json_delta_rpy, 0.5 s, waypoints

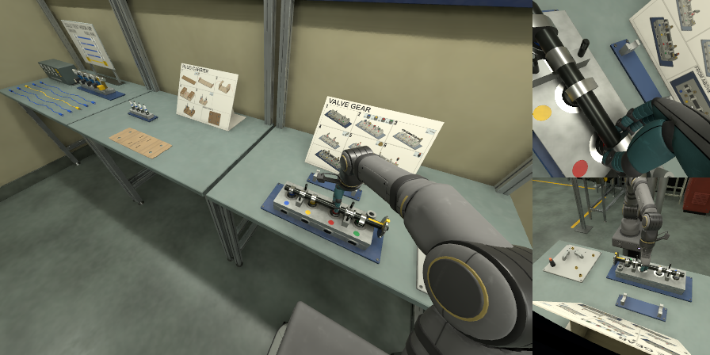R 453 183 78, -39 -13 -91, 91 12 -40, 21, tips 12 24 104, 20 56 106, 5 59 106. Base. Camera 11 199 596, 61 34 -71, 49 -87 0

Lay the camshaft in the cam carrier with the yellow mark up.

{"arm": {"position": {"x": -1.1, "y": -0.3, "z": -6.2}, "rotation": {"roll": 0.0, "pitch": -0.1, "yaw": 0.0}, "grip": 0.08, "thumb": {"thumb_x": 3.0, "thumb_y": 17.6, "thumb_z": -5.9}, "index": {"index_x": -1.1, "index_y": -10.6, "index_z": -3.1}, "middle": {"middle_x": 0.0, "middle_y": -10.5, "middle_z": -4.2}}}
